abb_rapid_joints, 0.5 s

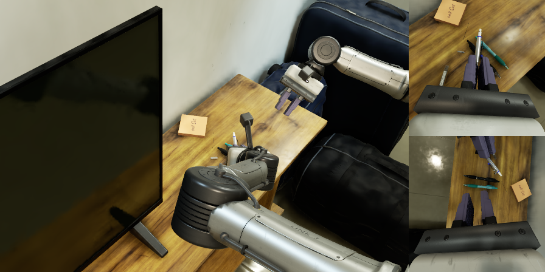R joints 29 42 -26 89 91 -79 86, 533 -269 158, 8 73 -68, 91 22 35, 17. L joints 79 3 -125 83 6 -36 -85, 559 -121 90, 61 -53 -59, -71 -69 -12, 9. Torso joints 168. Camera 196 563 958, 39 -56 -73, -78 -62 7
T_ROB_R: MoveAbsJ [29.3,42.4,-26.2,89.3,91.2,-78.9,86.3], vmax, fine, tool0;
T_ROB_R: g_MoveTo 16.8;
T_ROB_L: MoveAbsJ [79.1,3.0,-124.8,83.0,5.8,-36.4,-85.3], vmax, fine, tool0;
T_ROB_L: g_MoveTo 9.2;
Set_torso [167.9];

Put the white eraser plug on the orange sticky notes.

T_ROB_R: MoveAbsJ [28.1,37.5,-27.4,85.9,89.3,-74.6,85.9], vmax, fine, tool0;
T_ROB_L: MoveAbsJ [79.4,6.3,-125.1,81.4,-7.9,-17.1,-90.3], vmax, fine, tool0;
T_ROB_L: g_MoveTo 6.4;
